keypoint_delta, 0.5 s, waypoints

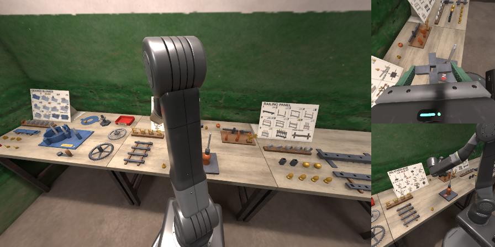R 55 445 560, 70 70 15, 21 0 -98, 90. Base. Head 7 38. Camera 736, 0 61 79, 100 0 0

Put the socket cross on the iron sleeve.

R575449497528499450482498477 B500500500 E499500
